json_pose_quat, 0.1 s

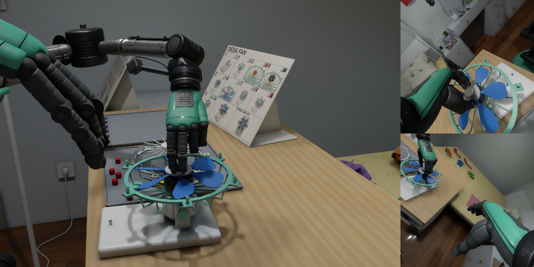R 420 -239 322, 0 0 -100, 91 42 0, 96, tips 15 -12 123, 21 106 124, 4 106 125, -13 107 122, -28 104 102. L 521 139 146, 0 1 -100, -4 100 1, 35, tips 15 -22 124, 23 -72 125, 6 -72 125, -10 -40 60, -22 -40 55. Base. Camera 575 -510 442, -2 94 -34, 100 2 -1
{"right": {"position": [0.420, -0.239, 0.322], "rotation": [0.000, 0.540, 0.841, 0.000], "gripper": 0.096, "thumb": [0.015, -0.012, 0.123], "index": [0.021, 0.106, 0.124], "middle": [0.004, 0.106, 0.125], "ring": [-0.013, 0.107, 0.122], "little": [-0.028, 0.104, 0.102]}, "left": {"position": [0.521, 0.139, 0.146], "rotation": [0.000, -0.018, 1.000, 0.003], "gripper": 0.035, "thumb": [0.015, -0.022, 0.124], "index": [0.023, -0.072, 0.125], "middle": [0.006, -0.072, 0.125], "ring": [-0.010, -0.040, 0.060], "little": [-0.022, -0.040, 0.055]}, "base": [0.000, 0.000, 0.000]}

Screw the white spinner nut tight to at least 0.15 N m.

{"right": {"rotation": [0.001, 0.541, 0.841, -0.001]}, "left": {"position": [0.520, 0.139, 0.147], "rotation": [0.002, -0.247, 0.969, 0.000], "middle": [0.007, -0.072, 0.125], "ring": [-0.010, -0.041, 0.064], "little": [-0.022, -0.040, 0.057]}}
